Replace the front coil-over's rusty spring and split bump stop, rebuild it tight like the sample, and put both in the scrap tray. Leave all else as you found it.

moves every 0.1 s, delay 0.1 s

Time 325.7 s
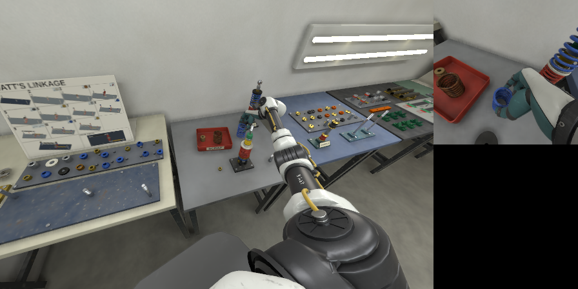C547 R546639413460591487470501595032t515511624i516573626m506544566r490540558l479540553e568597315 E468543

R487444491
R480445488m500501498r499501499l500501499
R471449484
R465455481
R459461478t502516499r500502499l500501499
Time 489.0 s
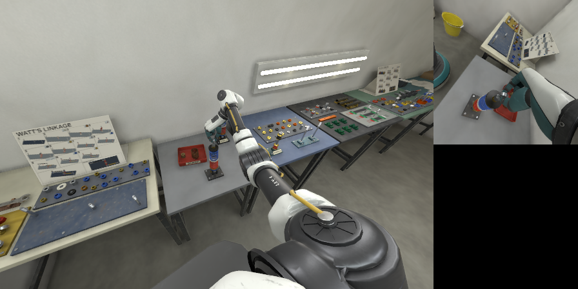C543 R496630390500600500402500479000t514538624i517554625m507545563r490542557l479541551e535602324 E468543

R500498498500526500500t506528486i505475487m500501499r500501499
R500498498501526500500t506530485i506474486
R500498498500526500500r500501499
R500498498500527499500
R500498498500526499500t506529486
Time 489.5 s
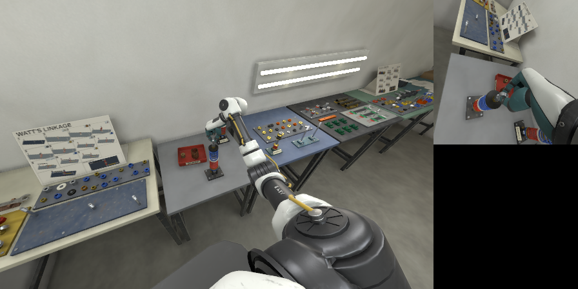C543 R496630390499600500403499524000t514538624i516554625m507546563r490543556l478542551e542611317 E468543

R500498498501526499500
R500498498500526499500
R500498498500527499500
R500498498500527499500
R500498498500526499500
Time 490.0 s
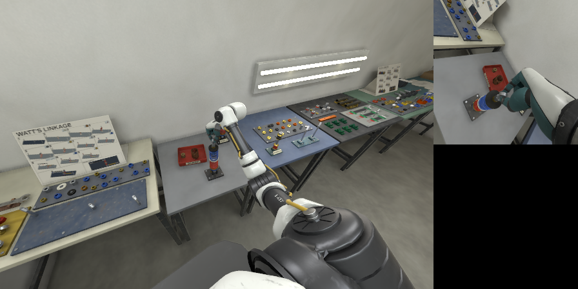C543 R496630391499600500424499564000t515538624i516554625m507546563r490543556l478542551e542618310 E468543

R500498498500526499500
R500498498500526499500
R500498498500526499500
R500498498500526499500
R500498498500527499500t506530485
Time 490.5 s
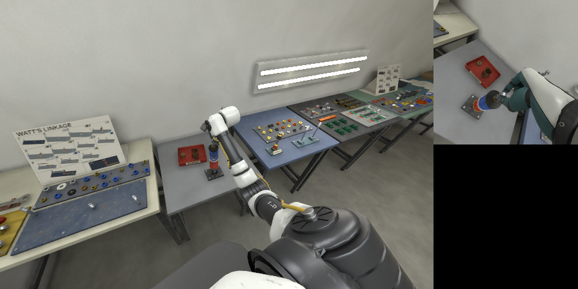C543 R497630391499600501458499591000t514538624i516553624m507546563r490543556l478542551e533623305 E468543

R500498498499527499500
R500498498499526499500
R500498498499523499500
R500498498500497500500
Rt509530485
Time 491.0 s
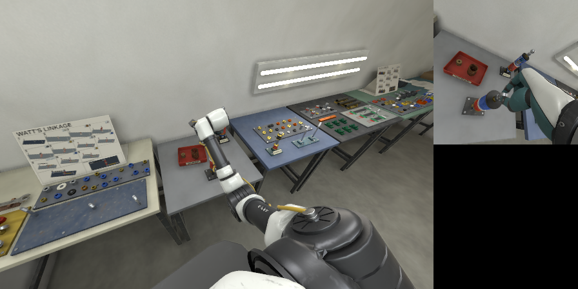C543 R497630391500600501490499599000t513538624i516553624m507546563r490543555l478542551e525624303 E468543

hold
hold
hold
R499498498499508499500
R499498498498516499500
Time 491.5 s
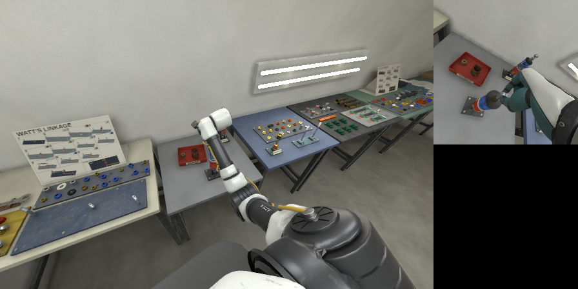C543 R496630391499600501486499599000t514538624i517553624m507546563r490543555l478542551e525624303 E468543

R499498498499520499500
R499498497499520499500
R500498497499513499500t511530485i505475487
R500498497499506499500
hold
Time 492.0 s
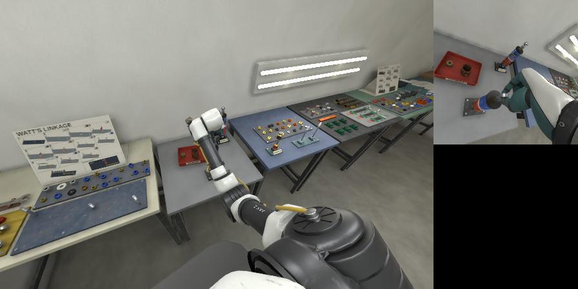C543 R497630391500600500511500599000t511538623i517554625m507546563r490543555l478542551e518623302 E468543

hold
R500498498499509500500t513530485
R500498498499516500500
R500498498499513500500
Rt515531484
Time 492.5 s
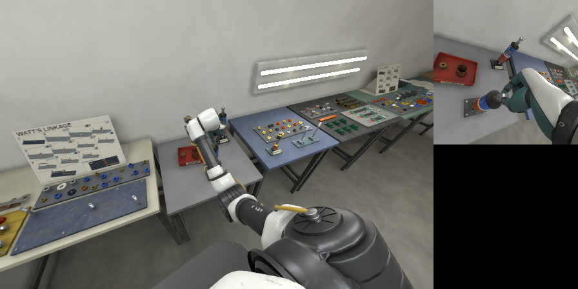C543 R497630391500600500525500597000t510538623i518554625m507546563r490543555l478542551e515622302 E468543

hold
R500498497499501499500
Rt517531484
hold
hold
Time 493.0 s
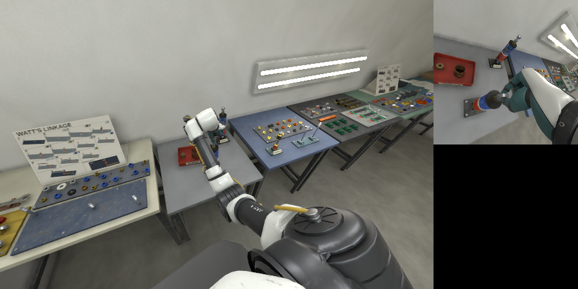C543 R496630390500600500526500597000t510538623i518554625m507546562r490543555l478542551e515622302 E468543

R500498498500500500500t518531484
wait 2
Rt519531483
Rt513520492i502484493
R500498498499500500500t502504499i500497499
Rt499498500i499502500
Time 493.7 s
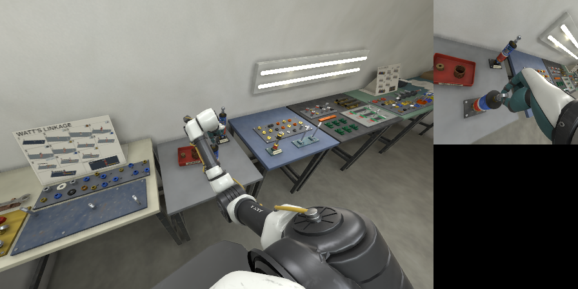C543 R497630391500600500525499597000t512538623i520553625m507546562r490543555l478542551e515622302 E468543

R498498499499500500500t498496500i498504500
Rt501492500i499509500m500499502r500499502l500499501
R500498498t504478500i497524500m500498506
R500495498t505477501i497531500m500498507r500499505l501498505
R500489498t503484501i497520500m500499507r500499504l500499504
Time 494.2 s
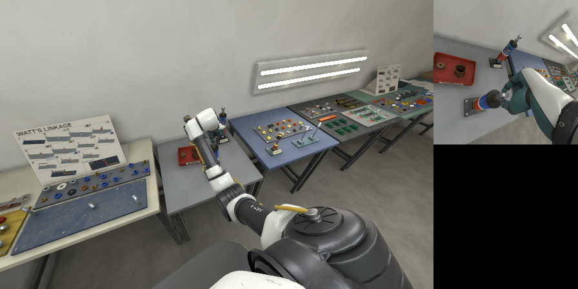C543 R497630391500600499525500597017t512524624i517569625m507544566r490542557l478541551e515622302 E468543

R500482499500498500500t502494500i499505500m499500506r500499507l501498506
R499478499500494500500t501500500
R499477499500490500500i500496500m500500503r500499505l501499504
R499480498500486500500i500498500r500500502
R500483498500484500500m500500501
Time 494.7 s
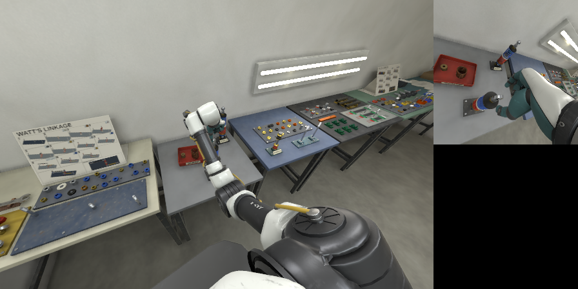C543 R496622391500600499516501599032t515514624i515580625m506543574r490540565l479539559e515619306 E468543

R500485499500483500500
R500486499500482500500
R500486498500483500500
R500485498500484500500
R499484498500485500500
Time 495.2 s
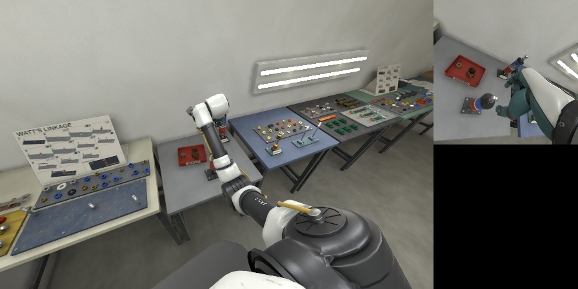C543 R496615391501600499486501599032t515514624i515579625m506543574r490540566l479539559e521617310 E468543

R499486499500489500500
R499492498500494501500
hold
R500498498
hold
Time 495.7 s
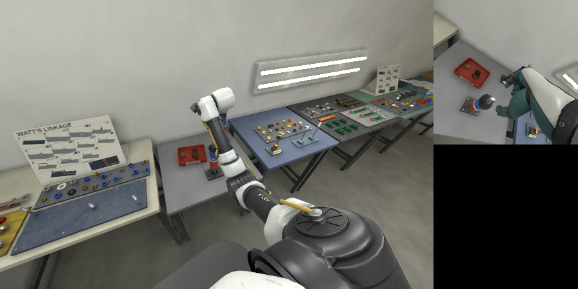C543 R496612390500600499473501596032t515514624i515579625m506543574r490540566l479539559e524616312 E468543

hold
hold
hold
hold
hold
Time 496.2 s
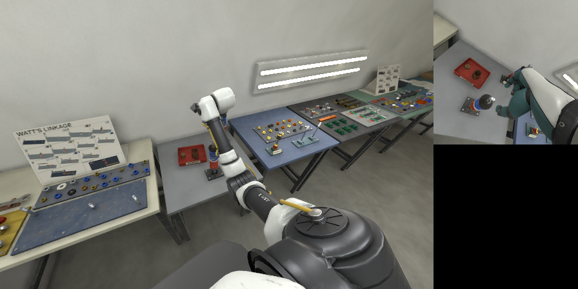C543 R496611390500600499473501596032t515514624i515579625m506543574r490540566l479539559e524616312 E468543

hold
hold
hold
hold
hold
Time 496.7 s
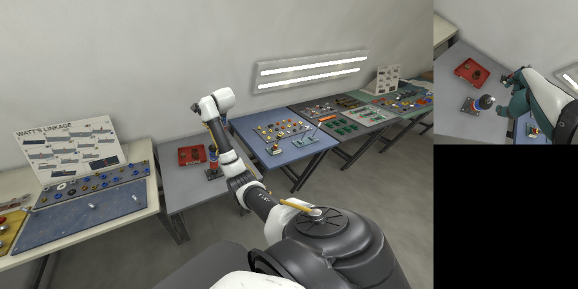C543 R496611390500600499473501596032t515514624i515579625m506543574r490540566l479539559e524616312 E468543

done
